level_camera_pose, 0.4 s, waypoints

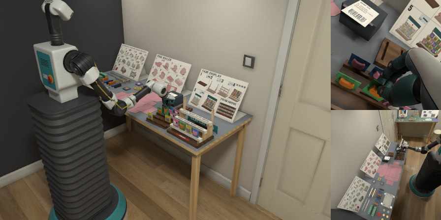R 7 898 1751, -7 99 13, 66 -5 75, 0, tips 15 40 124, 23 53 125, 6 52 126, -10 40 60, -21 40 54. Base. Camera 1798, 0 47 88, 100 0 0
R502725688493599513566495575000t500500500i500500500m500500500r500500500l500500500 B500500500

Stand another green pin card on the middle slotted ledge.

R506718676495599512566494575000t501510497i499496499m500495497r500501497l500501498
